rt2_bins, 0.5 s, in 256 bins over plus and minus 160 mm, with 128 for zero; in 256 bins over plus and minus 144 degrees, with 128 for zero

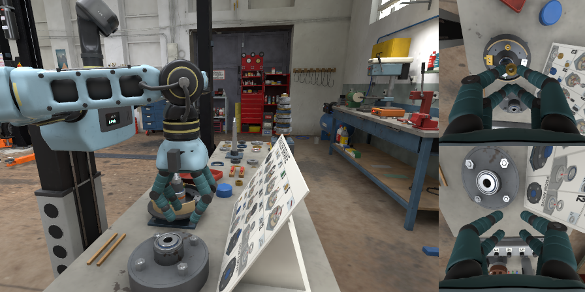R 465 -380 1041, 0 0 -100, 100 -1 0, 27, tips 19 -21 131, 19 22 131, -19 21 131, -19 -21 131. L 359 -51 1069, -1 1 -100, 99 10 0, 13, tips 19 14 130, 19 -16 131, -19 -5 130, -19 5 130. Base. Camera 584 -749 1258, -15 96 -25, 99 15 -1

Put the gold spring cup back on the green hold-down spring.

0 128 128 128 128 128 128 194 128 128 128 128 128 128 128 128 128 128 128 128 119 70 60 128 128 124 255 128 128 128 128 128 128 128 128 128 128 128 128 128 128 128
